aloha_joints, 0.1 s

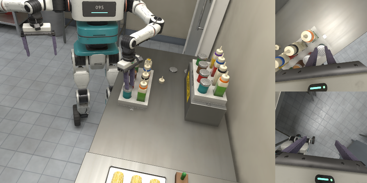R joints 106 76 -88 119 -77 104 -135, 360 -345 1057, 0 0 -100, 0 -100 0, 128. L joints 88 15 -85 65 -101 93 -95, 591 104 966, 11 8 -99, 58 -82 0, 32. Torso joints 388. Base. Camera 1521 -191 1780, -71 26 -66, 26 96 11
[1.541, 0.256, -1.483, 1.134, -1.767, 1.622, -1.658, 0.25, 1.858, 1.322, -1.532, 2.080, -1.350, 1.811, -2.355, 1.00, 0.388, 0.000, 0.000, 0.000]

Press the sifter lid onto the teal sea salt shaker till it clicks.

[1.525, 0.256, -1.492, 1.133, -1.776, 1.604, -1.656, 0.25, 1.857, 1.321, -1.533, 2.079, -1.350, 1.811, -2.355, 1.00, 0.388, 0.000, 0.000, 0.000]
